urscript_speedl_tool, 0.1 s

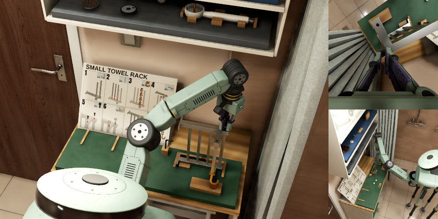R 243 1094 1060, 0 100 0, -73 0 69, 8. Base. Camera 1375, 1 69 72, 100 -1 0

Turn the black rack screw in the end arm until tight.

speedl(in_tool([0.000, 0.000, 0.000, 0.00, 0.00, 0.00]), a=5)
rq_move(255)
set_base([0.000, 0.000, 0.00])
